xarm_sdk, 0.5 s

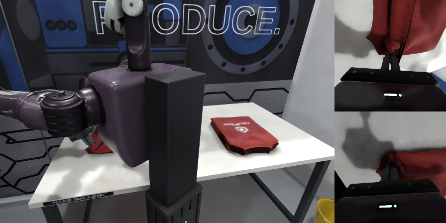R 620 -39 854, -4 -6 -100, -49 -87 7, 4. L 420 79 853, -21 -37 -91, -44 -79 42, 5. Base. Camera -428 319 1400, 68 -61 -41, -67 -75 1
right.set_servo_cartesian([620.1, -38.8, 853.7, 175.9, 0.1, -29.4])
right.set_gripper_position(31)
left.set_servo_cartesian([420.4, 79.3, 853.3, 154.9, 0.1, -29.5])
left.set_gripper_position(36)
base.move(0.0, 0.0, 0.0)

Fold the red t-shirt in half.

right.set_servo_cartesian([619.3, -39.3, 853.7, 175.8, 0.1, -29.4])
right.set_gripper_position(0)
left.set_servo_cartesian([421.4, 78.4, 852.8, 154.9, 0.0, -29.5])
left.set_gripper_position(51)
base.move(-0.1, -0.2, 0.0)
